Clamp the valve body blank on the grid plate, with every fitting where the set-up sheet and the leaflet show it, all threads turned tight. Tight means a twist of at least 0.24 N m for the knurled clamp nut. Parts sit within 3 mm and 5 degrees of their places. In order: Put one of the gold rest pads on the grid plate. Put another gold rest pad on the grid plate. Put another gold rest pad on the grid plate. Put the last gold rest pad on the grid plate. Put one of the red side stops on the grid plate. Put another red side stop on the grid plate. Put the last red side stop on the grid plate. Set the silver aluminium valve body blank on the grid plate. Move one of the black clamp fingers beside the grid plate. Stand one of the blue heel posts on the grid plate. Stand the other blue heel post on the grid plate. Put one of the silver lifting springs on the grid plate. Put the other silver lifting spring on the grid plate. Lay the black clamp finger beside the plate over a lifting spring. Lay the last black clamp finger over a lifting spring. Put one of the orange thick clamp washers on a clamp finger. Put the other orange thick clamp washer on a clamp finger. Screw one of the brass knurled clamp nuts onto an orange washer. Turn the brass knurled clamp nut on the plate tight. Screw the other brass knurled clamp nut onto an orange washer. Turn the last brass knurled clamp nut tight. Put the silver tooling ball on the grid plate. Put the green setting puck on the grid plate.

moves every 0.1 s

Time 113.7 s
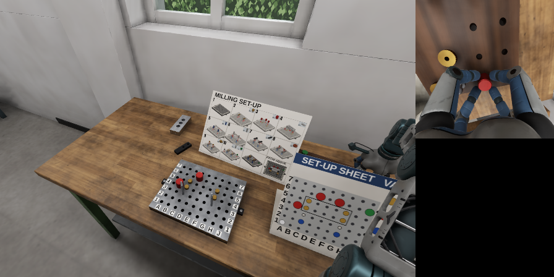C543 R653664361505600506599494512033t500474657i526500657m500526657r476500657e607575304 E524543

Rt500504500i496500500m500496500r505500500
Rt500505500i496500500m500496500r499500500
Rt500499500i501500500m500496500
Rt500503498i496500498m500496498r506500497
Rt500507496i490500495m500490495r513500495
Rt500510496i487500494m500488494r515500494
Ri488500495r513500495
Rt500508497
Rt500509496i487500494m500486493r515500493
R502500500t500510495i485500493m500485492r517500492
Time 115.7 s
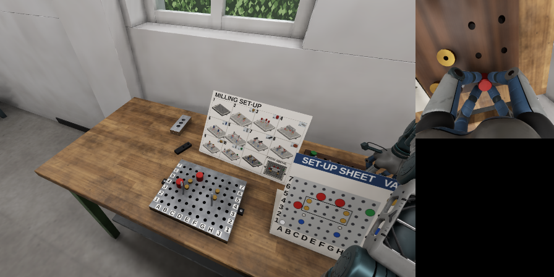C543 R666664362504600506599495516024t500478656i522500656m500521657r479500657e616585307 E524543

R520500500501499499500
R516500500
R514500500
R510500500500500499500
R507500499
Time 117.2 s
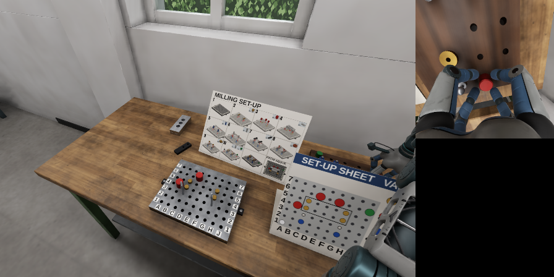C543 R672664362504600506598494518043t500469657i531500657m500531657r470500657e619590307 E524543

hold
Rm500499500
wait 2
R501500501
R501500502t500504500i495500500m500496500r505500500
hold
R500500500i495500500m500495500
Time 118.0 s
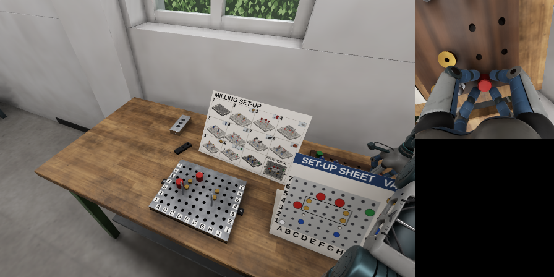C543 R672664363504600506598494518037t500472657i527500657m500528657r473500657e619591308 E524543

Rt500504500i495500500m500496500r505500500
Ri495500500m500496500r505500500
Rt500504500i495500500m500495500r505500500
Rt500504500i498500500m500495500r499500500
Ri500500499m500501500r499500500
Rt500503499i492500497m500493497r508500497
Rt500506496i485500493m500486493r515500493
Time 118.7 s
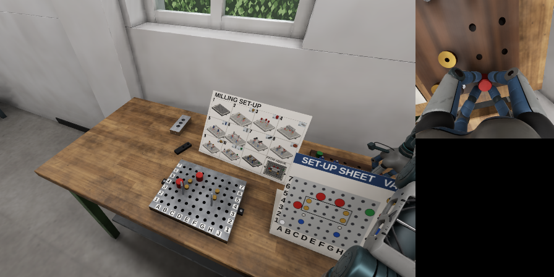C543 R672664363504600506598494518026t500478657i522500657m500523658r477500658e619590308 E524543

Rt500507496m500485493
Rm500487494
Rr513500494
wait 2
R500494500
R500488500i486500494m500486494r514500494
R499484500
R496484499500499500500m500486493
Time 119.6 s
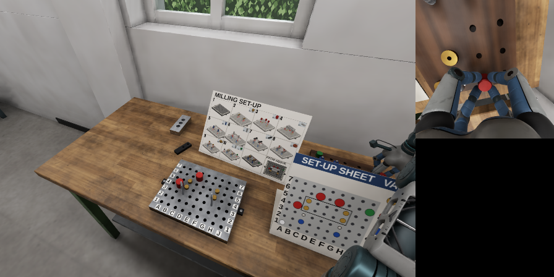C543 R672660363505600506598494518025t500478656i521500657m500522657r478500657e619590307 E524543

R489485498500496500500t500508496i484500492m500484492r516500492
R480485497500493500500t500509496i482500491m501482491r518500492
R469483496499490500500
R460481495498488500500t500509496m501482491r518500491
R453481495498487500500m501482491e473468485
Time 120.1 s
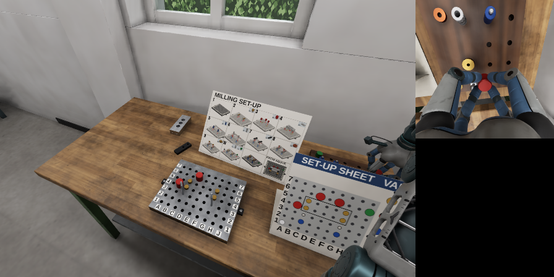C543 R659652361504600506595494532025t500478656i521500657m500522657r478500657e610576303 E524543

R449481495498486500500e472472484
R449482495498486501500e471476485
R447483498498487501500
R447484500498489500500
R447485501498490500500
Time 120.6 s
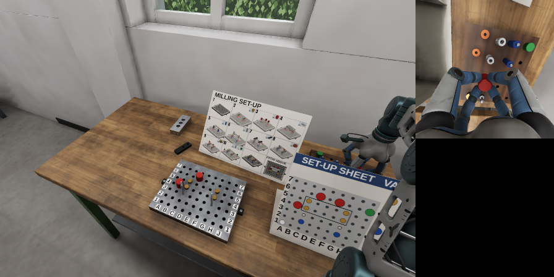C543 R632643359504600504584495553025t500478656i521500657m500522657r478500657e594563295 E524543

R447487503498492501500
R446489505498493501500
R446490507498494500500
R446491507498495500500
R446494508498496501500m501482491
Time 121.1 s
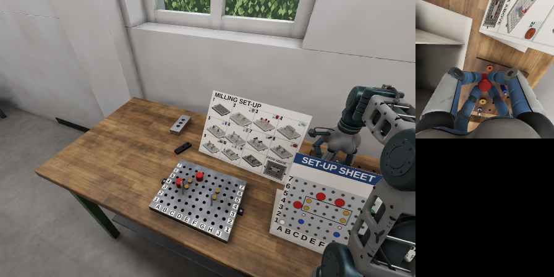C543 R603637362503600502577496564025t500478656i521500657m500522657r478500657e580558293 E524543

R446496508498496501500m501482491
R447498508498496501500m501482491
R446499506498496501500m501482491
R446502504498496502500i482501491m501482491
R446504503498494502500i482501491m501482490
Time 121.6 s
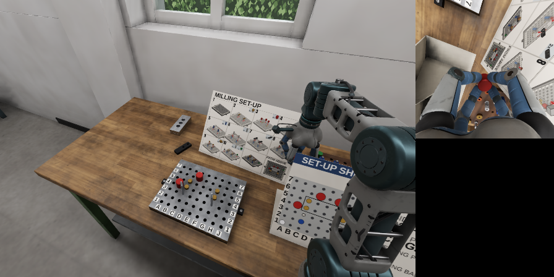C543 R574637365502600499572500569025t500478656i521500657m500522657r478500657e568557295 E524543

R446506501499492502500i482501491m502482490
R446507499499491502500i482501491m502482491r518501491
R447508497500490503500i482501491m502482491r518501491
R447510496500488503500i482501491m502482491r518501491
R447511494501486502500i482501491m502482491r518501491
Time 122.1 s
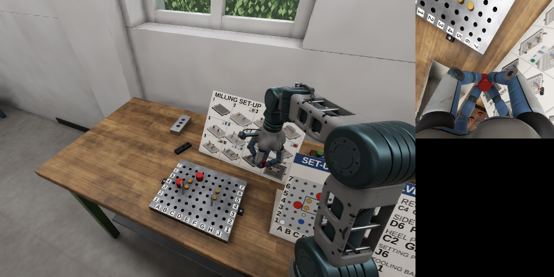C543 R545641365499600497559503581025t500478656i521500657m500522657r478500657e558557298 E524543

R447511494502485502500i482501491m502482491r518501491e485501502
R448511493503484502500i482501491m502482491r518501491
R450512492503484501500i482501491m502482491r518501491
R451513493504484501500i482501491m502482491r518501491
R454514493504484501500i482501491m502482491r518501491
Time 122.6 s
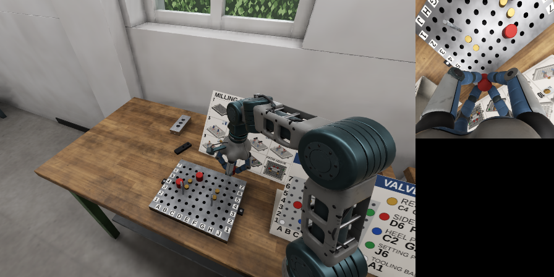C543 R517648361497600502532499595025t500478656i521500657m500522657r478500657e548558299 E524543

R463514494503486500500i482501491m502482491r518501491
R470513495502489500500i482501491m502482491r518501491
R479513497502492500500i482501491m502482491r518501491
R488514498502495501500i482501491m502482491r518501491
R495513498i482501491m502482491r518501491
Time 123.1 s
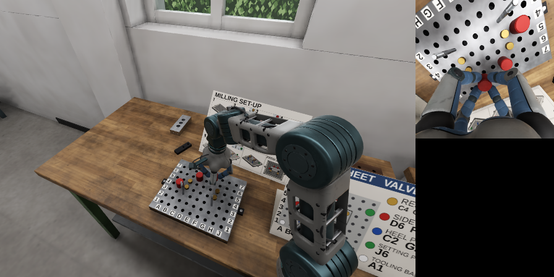C543 R503656359496600505514495599025t500478656i521500657m500522657r478500657e540559301 E524543

R499510499500500500500i482501491m502482491r518501491
R500505500i482501491m502482491r518501491
Ri482501491m502482491r518501491
Ri482501491m502482491r518501491
Ri482501491m503482491r518501491
Ri482501491m503482491r518501491
R501500500i482501491m503482491r518501491
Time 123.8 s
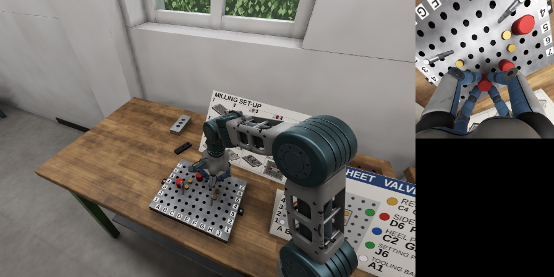C543 R502659359496600505514495599025t500478656i521500657m500522657r478500657e539560302 E524543

R501502500i482501491m503482491r518501491
R500503500i482501491m503482491r518501491
R500503500i482501491m503482491r518501491
R500503499i482501491m503482491r518501491
R501504499i482501491m503482491r518501491
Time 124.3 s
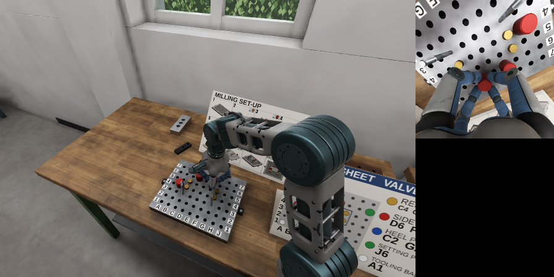C543 R502661359496600505514495599025t500478656i521500657m500522657r478500657e539560303 E524543

R501505500i482501491m503482491r518501491
R500504500i482501491m503482491r518501491
R500504500i482501491m503482491r518501491
R500504500i482501491m503482491r518501491
Ri482501491m503482491r518501491
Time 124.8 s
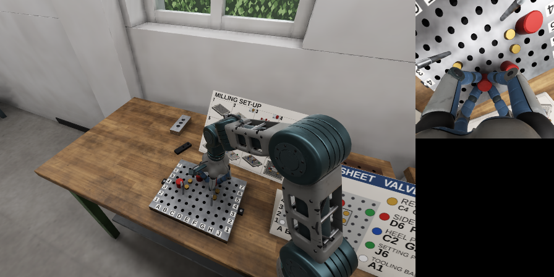C543 R502663359496600505514495599025t500478656i521500657m500522657r478500657e538561304 E524543

Ri482501491m503482491r518501491
Ri482501491m503482491r518501491
Ri482501491m503482491r518501491
Rt500507497i486501494m502486493r514501494
Rt500502499i495500498m501495498r505500498
Rt500499500i501500500m500501500r499500500
Rt500497500i503500500m500503500r497500500
Rt500496500i504500500m500504500r496500500
hold
Rt500499500i503500500r497500500
Rt500499501i503500500m500502500
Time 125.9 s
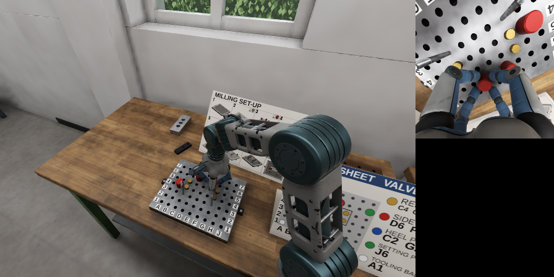C543 R502663359496600505514495599035t500473657i527500657m500527657r472500658e538561304 E524543

Rt500499501
Rt500498501r499500500
R500499500
R500492500m500501500
R501484500t500499500i501500500m500502500r499500500
R502474500t500499500
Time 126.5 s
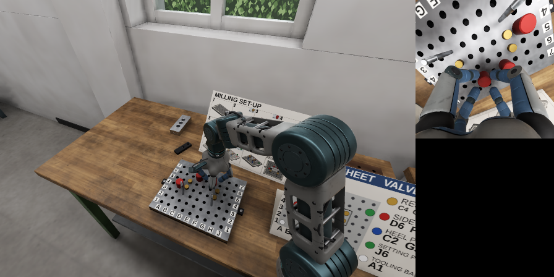C543 R502659359496600505514495599039t500471658i529500657m500529657r471500658e539560302 E524543

R504467501
R509466502
R517470504499500499500
R528474508498500499500
R537477511498500499500
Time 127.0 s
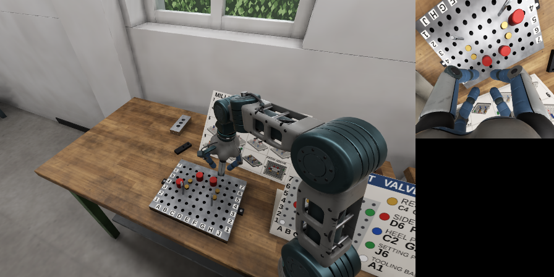C543 R512642361497600504514496599040t500471658i529500658m500530657r471500658e545557297 E524543

R541478511498500498500
R540478510498500498500
R534481510498500499500
R530485508498500499500
R524492506
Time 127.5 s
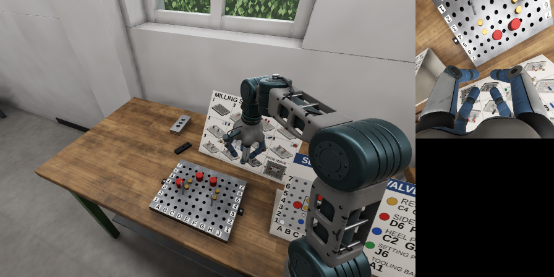C543 R531632366499600501514499599040t500471658i529500658m500530657r471500658e553557297 E524543

R518499505499500499500
R512509504
R508517503
R504516501
R501512500500500499500
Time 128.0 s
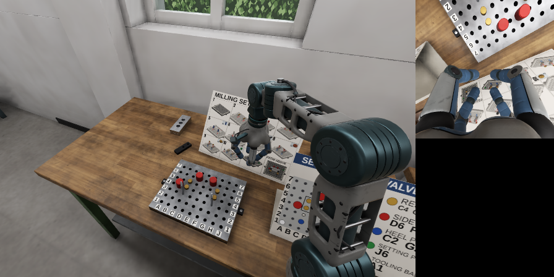C543 R536638368500600500514500599040t500471658i529500658m500530657r471500658e555558299 E524543

hold
R499502500
hold
hold
B499500502
B498500508
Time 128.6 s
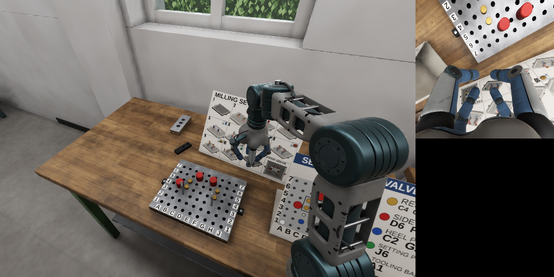C543 R535639368500600500514500599040t500471658i529500658m500530657r471500658e554558300 E524543

B496500516
B493500525
R499500499 B491500534
B489500542
R499500500 B487499548
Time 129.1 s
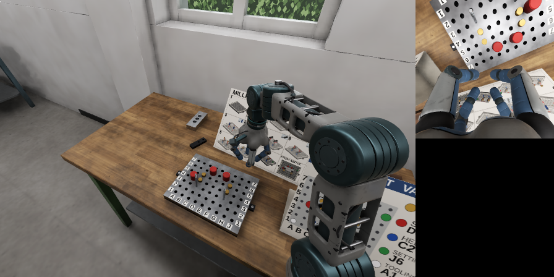C543 R535639367500600500514500599040t500471658i529500658m500530657r471500658e554558300 E524543

B486499554
B484499560
R500500500 B482499565
R499499499 B481499570
B480499574
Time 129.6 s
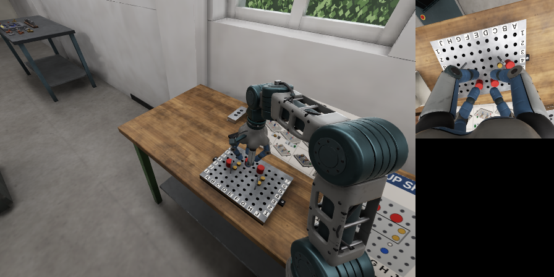C543 R535639368500600500514500599040t500471658i529500658m500530657r471500658e554558300 E524543

B479498577
B479498579
B479498580
B478498579
B478498579
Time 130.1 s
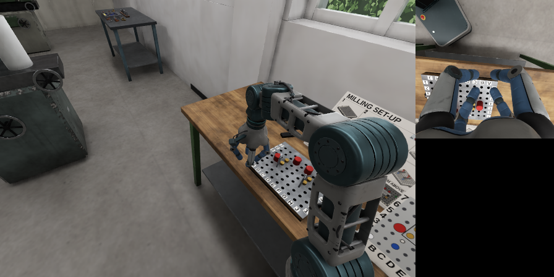C543 R535639367500600500514500599040t500471658i529500658m500530657r471500658e554558300 E524543

B479498578
B480498575
B480498571
B481498567
B483499562
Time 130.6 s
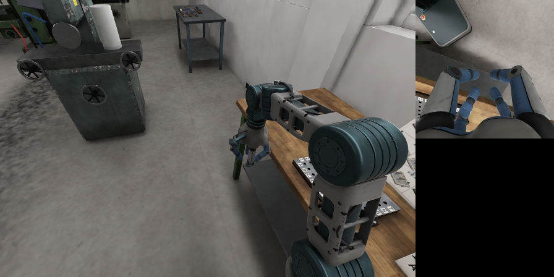C543 R535639368500600500514500599040t500471658i529500658m500530657r471500658e554558300 E524543

B484499557
B486499552
B488499546
B490499538
R502500500 B492499530
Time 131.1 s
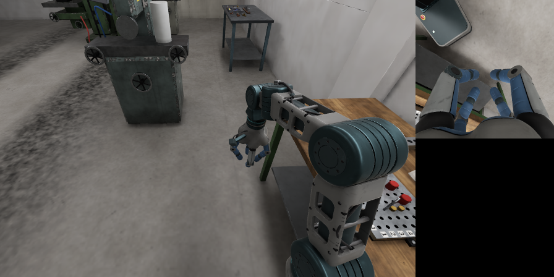C543 R535639368500600500514500599040t500471658i529500658m500530657r471500658e554558300 E524543

B494499522
B496499514
R501501501 B499499506
B503499504
B510499508
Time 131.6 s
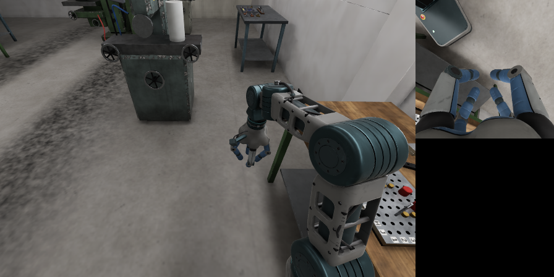C543 R535639368500600500514500599040t500471658i529500658m500530657r471500658e554558300 E524543

B518500515
R501500501 B526500523
R500500500 B533500529
B539501534
B545502540
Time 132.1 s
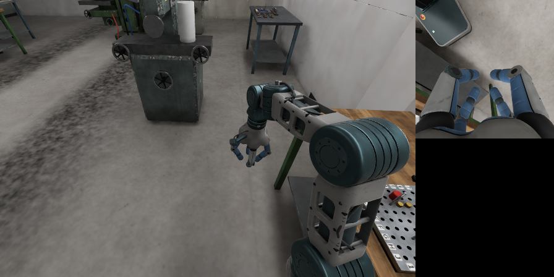C543 R535639368500600500514500599040t500471658i529500658m500530657r471500658e554558300 E524543

R498500501 B551502543
B556503544
B560503548
B564504550
B566504551
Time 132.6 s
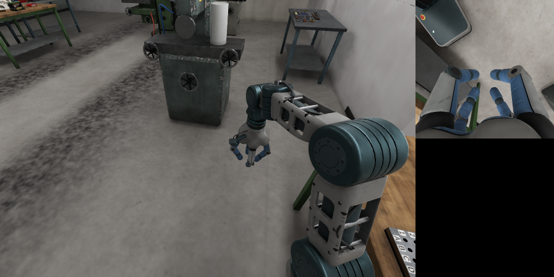C543 R535639368500600500514500599040t500471658i529500658m500530657r471500658e554558300 E524543

B568504551
B569504550
B570504551
B569504549
B567504548
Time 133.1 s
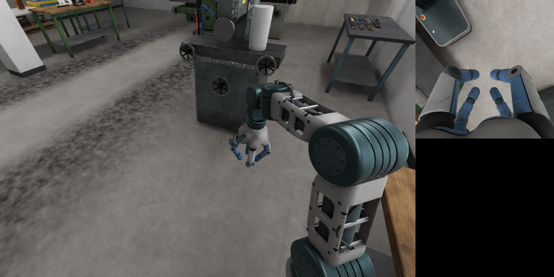C543 R535639368500600500514500599040t500471658i529500658m500530657r471500658e554558300 E524543

B564504545
B561503542
B557503539
B552503537
R500500499 B546502532
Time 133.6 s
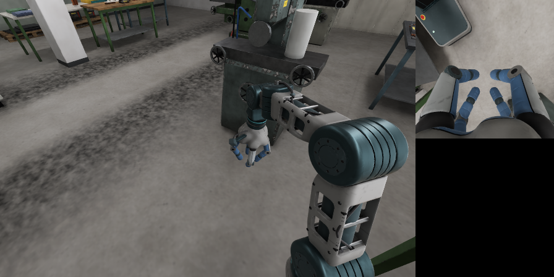C543 R535639368500600500514500599040t500471658i529500658m500530657r471500658e554558300 E524543

B540502526
B534502523
B527501519
R500499499 B520501512
R501499499 B512501507
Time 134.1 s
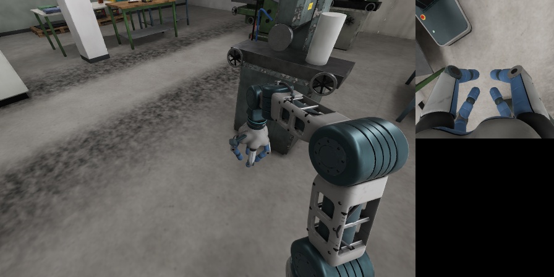C543 R535639367500600500514500599040t500471658i529500658m500530657r471500658e554558299 E524543

hold
B501501499
B502501495
B503501488
B504501480
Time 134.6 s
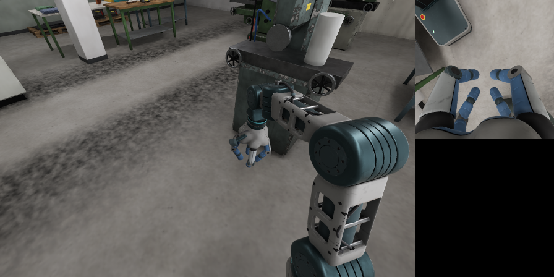C543 R535639367500600500514500599040t500471658i529500658m500530657r471500658e554558300 E524543

B506501474
R501500500 B507501469
B508501463
B510501457
R501500500 B511500452
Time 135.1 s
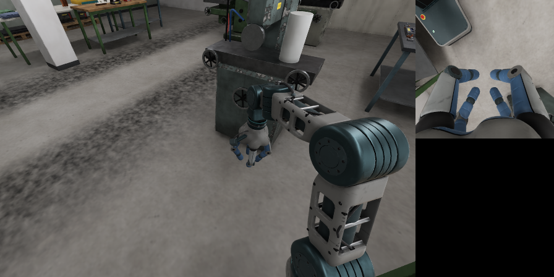C543 R536639368500600500514500599040t500471658i529500658m500530657r471500658e554558300 E524543

B512500446
B514500441
B515500436
R501500500 B515500430
B516500427
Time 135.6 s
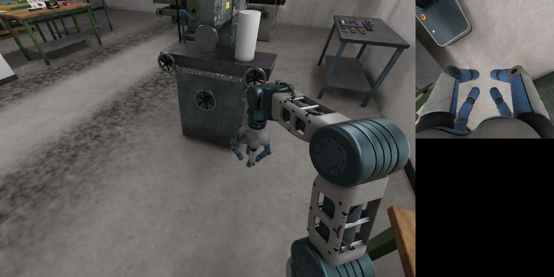C543 R536639367500600500514500599040t500471658i529500658m500530657r471500658e554558299 E524543

B518499424
B518499419
R501500501500501500500 B518499416
B519499415
B520499412
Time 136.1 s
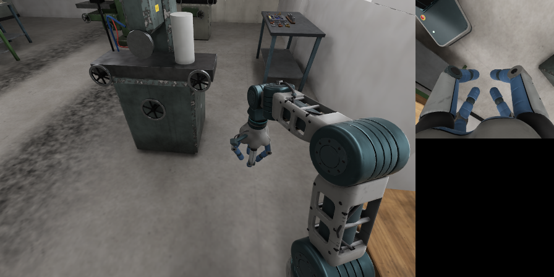C543 R536639368500600500515500599040t500471658i529500658m500530657r471500658e554558300 E524543

B521498410
B521498409
B521498409
B521498409
B521498409
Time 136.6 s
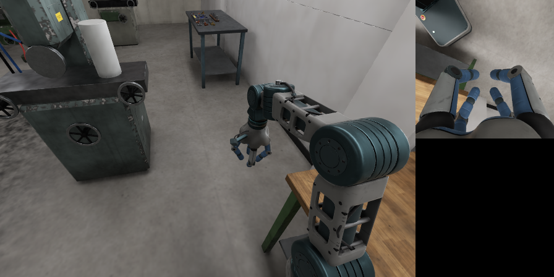C543 R536639368500600500515500599040t500471658i529500658m500530657r471500658e554558300 E524543

B520498410
B520498411
B520498414
B520498416
B519498418
